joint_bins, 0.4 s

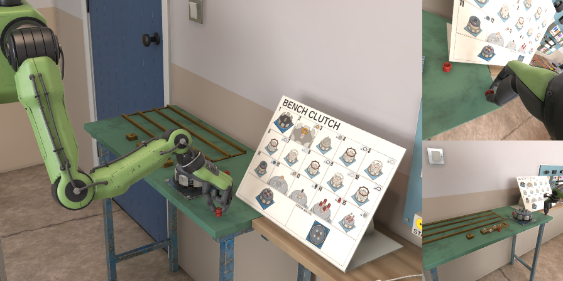R joints 1 22 109 -79 38, 483 -320 37, 2 -1 -100, 84 -54 2, 4, tips 15 34 124, 16 61 125, 7 45 63, -10 42 56. Torso joints 714. Base. Camera -138 -1597 844, 39 83 -40, 91 -42 1

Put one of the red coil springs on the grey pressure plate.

134 130 140 107 132 0 128 128 128 128 128 128 128 128 128 128 128 128 128 128 128 128
